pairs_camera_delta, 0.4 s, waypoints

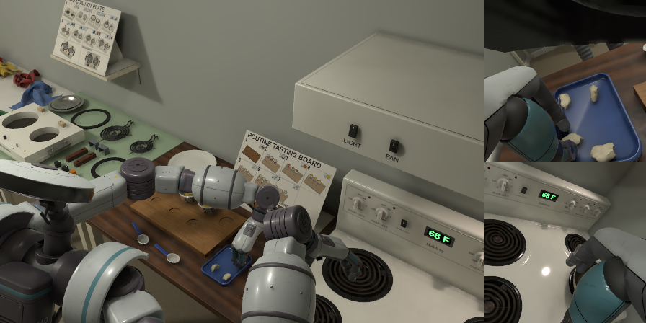R 207 293 1172, 1 82 58, 97 -15 20, 119, tips 21 -14 152, 30 130 154, 6 130 155. L -4 343 1610, -8 77 63, 46 -53 71, 6, tips 21 -39 153, 24 -77 155, 9 -54 89. Camera 1248, -1 -81 -58

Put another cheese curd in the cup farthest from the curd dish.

R: position x=+0 y=+0 z=+0 thumb thumb_x=+0 thumb_y=+0 thumb_z=+0 | L: position x=+2 y=+0 z=+0 grip=-5 thumb thumb_x=+0 thumb_y=-4 thumb_z=+0 index index_x=+0 index_y=+2 index_z=-1 middle middle_x=+0 middle_y=+0 middle_z=+4
